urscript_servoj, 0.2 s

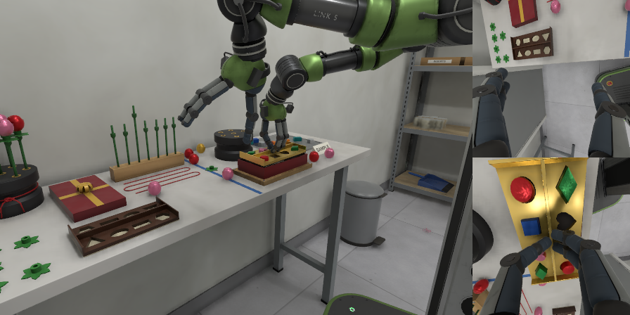R joints -39 2 77 -34 -62 -112, 430 -1 77, -6 1 -100, -95 30 7, 0, tips 0 -8 145, 12 8 147, -12 8 147. L joints 29 -14 116 20 -109 33, 390 352 211, 38 23 -90, -41 -83 -38, 126, tips 0 75 145, 12 -74 147, -12 -74 147. Torso joints 837. Base. Camera 63 819 334, 50 -81 -31, -85 -52 -1
servoj([-0.6767, 0.0325, 1.3512, -0.5954, -1.0825, -1.9536]) # right
rq_move(255) # right
set_thumb([0.000, -0.008, 0.145]) # right
set_index([0.012, 0.008, 0.147]) # right
set_middle([-0.012, 0.008, 0.147]) # right
servoj([0.5008, -0.2478, 2.0216, 0.3542, -1.9080, 0.5745]) # left
rq_move(0) # left
set_thumb([0.000, 0.075, 0.145]) # left
set_index([0.012, -0.074, 0.147]) # left
set_middle([-0.012, -0.074, 0.147]) # left
set_torso([0.837])
set_base([0.000, 0.000, 0.0000])

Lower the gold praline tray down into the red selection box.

servoj([-0.6915, 0.0325, 1.3399, -0.6235, -1.0816, -1.9278]) # right
set_thumb([0.000, 0.006, 0.138]) # right
set_index([0.012, -0.005, 0.141]) # right
set_middle([-0.012, -0.004, 0.141]) # right
